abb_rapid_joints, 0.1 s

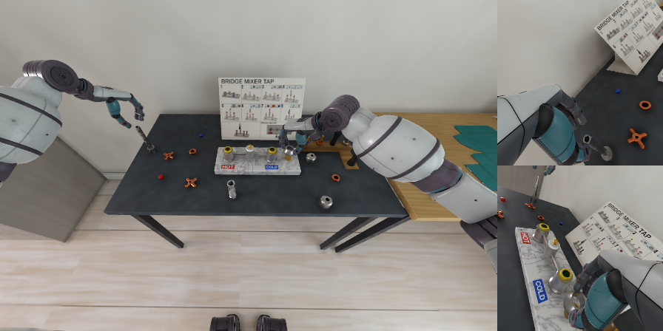R joints 71 50 -50 110 61 -64 8, 710 -168 899, 1 1 -100, 76 65 1, 34, tips 22 27 153, 34 82 154, 9 82 155. L joints 65 58 -23 88 70 -71 -11, 784 503 975, 1 0 -100, -93 36 -1, 37, tips 22 -29 153, 33 -86 155, 9 -86 154. Torso joints 456. Base. Head 1 52. Camera 204 1 1407, 62 1 -78, 2 -100 0
T_ROB_R: MoveAbsJ [70.9,50.2,-49.7,110.3,60.6,-64.3,8.2], vmax, fine, tool0;
T_ROB_R: g_MoveTo 34.1;
T_ROB_R: Set_thumb [21.6,27.3,153.2];
T_ROB_R: Set_index [34.2,81.9,154.4];
T_ROB_R: Set_middle [8.6,81.9,154.6];
T_ROB_L: MoveAbsJ [64.6,58.3,-22.9,88.2,70.3,-71.3,-10.6], vmax, fine, tool0;
T_ROB_L: g_MoveTo 36.6;
T_ROB_L: Set_thumb [21.7,-29.3,153.2];
T_ROB_L: Set_index [33.4,-86.2,154.7];
T_ROB_L: Set_middle [8.7,-86.4,154.4];
Set_torso [456.3];
Set_base [0.0,0.0,0.0];
Set_head [1.0,51.6];

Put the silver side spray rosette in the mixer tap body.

T_ROB_R: MoveAbsJ [70.0,49.6,-49.8,108.1,59.4,-62.5,7.4], vmax, fine, tool0;
T_ROB_R: g_MoveTo 19.7;
T_ROB_R: Set_thumb [22.6,39.5,151.1];
T_ROB_R: Set_index [33.2,75.5,152.7];
T_ROB_R: Set_middle [8.4,75.4,152.4];
T_ROB_L: MoveAbsJ [64.5,58.3,-22.9,88.2,70.4,-71.2,-10.6], vmax, fine, tool0;
T_ROB_L: g_MoveTo 36.2;
T_ROB_L: Set_thumb [21.7,-30.3,153.2];
T_ROB_L: Set_index [33.5,-85.6,154.7];
T_ROB_L: Set_middle [8.7,-85.8,154.4];
Set_base [0.0,-0.1,0.0];
